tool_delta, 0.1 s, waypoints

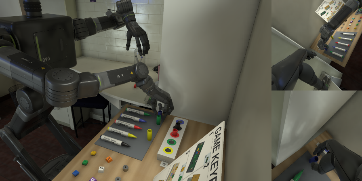R 116 472 726, 2 100 0, 100 -2 -8, 26, tips 15 25 125, 23 64 126, 6 69 125, -10 40 66, -21 39 60. L -4 247 935, 0 100 -1, -60 1 80, 96, tips 15 12 123, 21 -106 124, 4 -106 125, -13 -107 122, -28 -104 102. Base. Camera 513, 0 45 89, 100 -1 0

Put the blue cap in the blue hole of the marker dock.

R500500501500500500488t500507500i500492500m500494501l499500500 L500500500500500500500 B500500500
